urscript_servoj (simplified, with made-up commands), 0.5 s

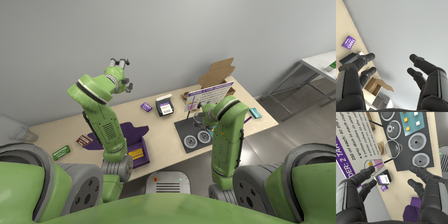R joints -5 -52 79 113 118 147 -56, 397 -177 286, 47 0 -88, -88 0 -47, 76, tips 18 -46 147, 18 46 147, -18 46 147, -18 -46 147. L joints -2 -26 73 113 137 121 -41, 515 194 451, 88 1 -47, 47 0 88, 77, tips 18 47 146, 18 -46 147, -18 -46 146, -18 46 147. Torso joints 748. Base. Head 0 57. Camera 101 2 781, 54 0 -84, 0 -100 0
right: servoj([-0.0897, -0.9042, 1.3774, 1.9731, 2.0658, 2.5638, -0.9742])
right: rq_move(102)
right: set_thumb([0.018, -0.046, 0.147])
right: set_index([0.018, 0.046, 0.147])
right: set_middle([-0.018, 0.046, 0.147])
right: set_ring([-0.018, -0.046, 0.147])
left: servoj([-0.0276, -0.4482, 1.2688, 1.9738, 2.3845, 2.1166, -0.7176])
left: rq_move(100)
left: set_thumb([0.018, 0.047, 0.146])
left: set_index([0.018, -0.046, 0.147])
left: set_middle([-0.018, -0.046, 0.146])
left: set_ring([-0.018, 0.046, 0.147])
set_torso([0.748])
set_base([0.000, 0.000, 0.0000])
set_head([0.0015, 0.9954])

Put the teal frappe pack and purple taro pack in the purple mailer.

right: servoj([-0.0931, -0.9053, 1.3780, 1.9739, 2.0633, 2.5643, -0.9727])
right: set_ring([-0.018, -0.047, 0.147])
left: servoj([-0.0246, -0.4491, 1.2687, 1.9753, 2.3872, 2.1170, -0.7184])
left: rq_move(99)
left: set_middle([-0.018, -0.047, 0.146])
left: set_ring([-0.018, 0.047, 0.146])
set_base([0.049, -0.139, 0.0036])
